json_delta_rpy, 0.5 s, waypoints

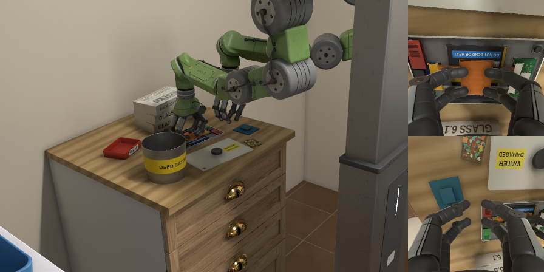R 427 4 956, 1 8 -100, 13 99 8, 18, tips 18 -17 146, 18 17 146, -18 17 147, -18 -17 146. L 513 119 901, 1 0 -100, 12 99 0, 23, tips 18 20 130, 18 -20 130, -18 -20 130, -18 20 130. Base. Camera -632 1231 1628, 63 -65 -41, -74 -67 -6

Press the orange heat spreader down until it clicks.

{"right": {"position": {"x": 0.5, "y": -0.1, "z": -0.1}, "rotation": {"roll": -0.1, "pitch": 0.1, "yaw": 0.0}, "grip": 0.15, "thumb": {"thumb_x": 0.0, "thumb_y": -0.4, "thumb_z": 0.4}, "index": {"index_x": 0.0, "index_y": 0.7, "index_z": 0.1}, "middle": {"middle_x": 0.0, "middle_y": -0.3, "middle_z": -0.1}, "ring": {"ring_x": 0.0, "ring_y": -0.4, "ring_z": 0.4}}, "left": {"position": {"x": -2.1, "y": 0.6, "z": -16.5}, "rotation": {"roll": -0.1, "pitch": 0.3, "yaw": 0.0}, "grip": 0.19, "thumb": {"thumb_x": 0.0, "thumb_y": 0.1, "thumb_z": 1.1}, "index": {"index_x": 0.0, "index_y": -1.0, "index_z": 1.0}, "middle": {"middle_x": 0.0, "middle_y": 1.0, "middle_z": 0.8}, "ring": {"ring_x": 0.0, "ring_y": -1.0, "ring_z": 0.8}}, "base": {"forward": 0.0, "left": -0.1, "turn_left": 0.0}}
